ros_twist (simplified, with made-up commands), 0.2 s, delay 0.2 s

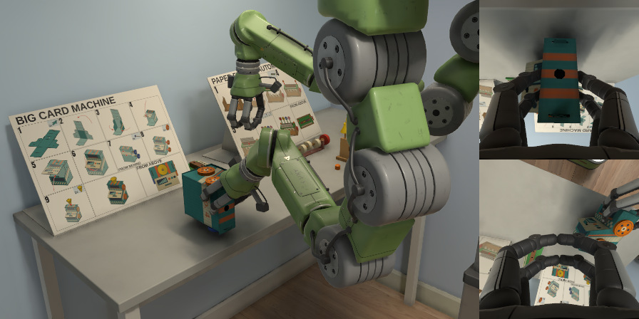R 601 -76 1025, 4 2 -100, -34 94 1, 0, tips 18 -9 130, 18 4 130, -18 7 130, -18 -6 129. L 536 79 897, 71 -1 -71, 2 100 1, 47, tips 18 31 146, 18 -31 146, -18 -31 146, -18 31 146. Base. Camera -282 778 1426, 68 -64 -37, -69 -72 -3

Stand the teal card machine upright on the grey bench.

right_twist: {linear: {x: 0.000, y: 0.000, z: 0.000}, angular: {x: 0.00, y: 0.00, z: 0.00}}
right_gripper: {position: 0.000}
right_thumb: {thumb_x: 0.000, thumb_y: 0.000, thumb_z: 0.000}
right_index: {index_x: 0.000, index_y: 0.000, index_z: 0.000}
right_middle: {middle_x: 0.000, middle_y: 0.000, middle_z: 0.000}
right_ring: {ring_x: 0.000, ring_y: 0.000, ring_z: 0.000}
left_twist: {linear: {x: 0.003, y: 0.002, z: 0.048}, angular: {x: -0.89, y: 0.06, z: 0.73}}
left_gripper: {position: 0.032}
left_thumb: {thumb_x: 0.000, thumb_y: 0.000, thumb_z: 0.000}
left_index: {index_x: 0.000, index_y: 0.000, index_z: 0.000}
left_middle: {middle_x: 0.000, middle_y: 0.000, middle_z: 0.000}
left_ring: {ring_x: 0.000, ring_y: 0.000, ring_z: 0.000}
cmd_vel: {linear: {x: 0.000, y: 0.000}, angular: {z: 0.00}}
